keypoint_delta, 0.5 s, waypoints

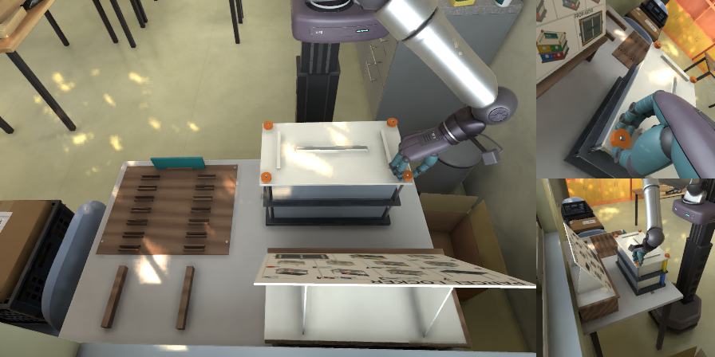R 315 664 466, -1 100 0, -100 -1 -2, 19, tips 15 28 124, 24 62 126, 8 61 125, -10 43 56, -22 42 51. Base. Camera 917, -5 82 57, 100 6 0

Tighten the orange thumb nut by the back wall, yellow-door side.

R499499499486500491518500508t506532486i496481493m498482491r500500500l501499501
